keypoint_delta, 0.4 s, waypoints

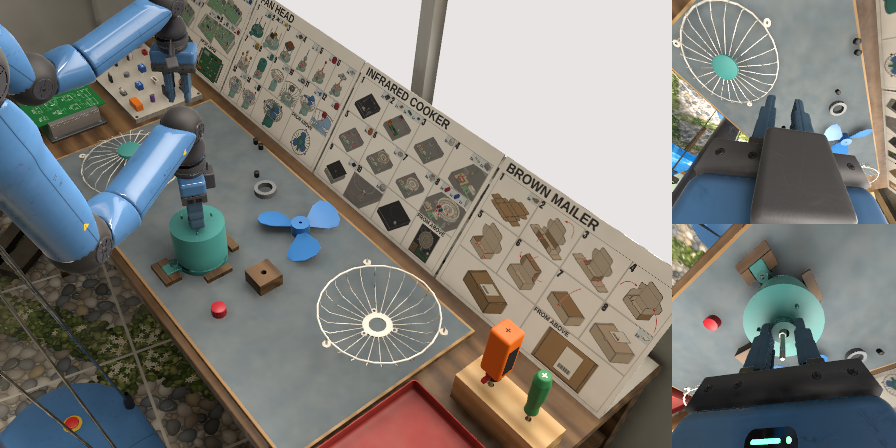R -252 1002 1046, 1 100 0, -29 1 96, 30. L -323 921 1355, 0 100 -1, 100 0 -3, 24. Base. Camera 1131, 2 70 72, 100 -3 0

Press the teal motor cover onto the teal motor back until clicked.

R502517497489501531507500473 L502500500500501500500501500 B500500500
